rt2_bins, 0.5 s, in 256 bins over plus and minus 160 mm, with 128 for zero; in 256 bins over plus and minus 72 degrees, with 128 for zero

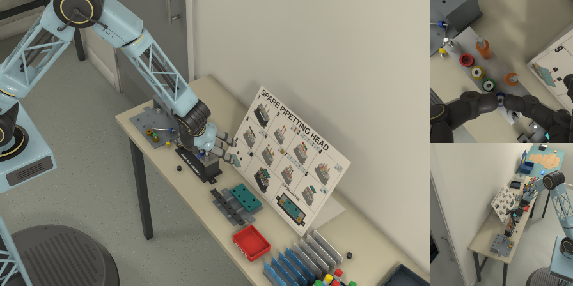R 622 -254 108, 28 26 -92, 72 -70 3, 5, tips 0 -16 158, 30 100 174, 0 13 160, -30 101 173. Base. Camera -87 -1351 1509, 39 57 -72, 82 -57 0

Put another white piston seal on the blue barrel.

0 128 128 128 128 128 128 243 128 126 129 128 127 129 128 132 130 128 127 129 128 128 128
